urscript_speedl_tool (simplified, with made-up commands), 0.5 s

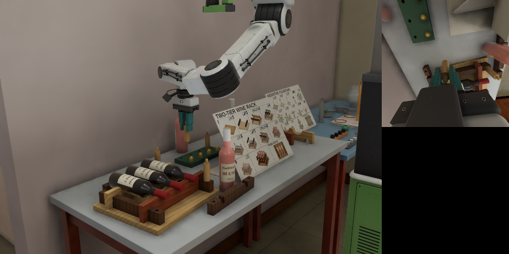R -28 419 1462, 0 100 0, 76 0 -65, 21. Base. Camera 619, -1 27 96, 100 3 0

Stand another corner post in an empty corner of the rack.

speedl(in_tool([-0.202, 0.109, -0.044, 0.01, 0.00, -0.04]), a=5)
rq_move(255)
set_base([0.000, 0.000, 0.000])
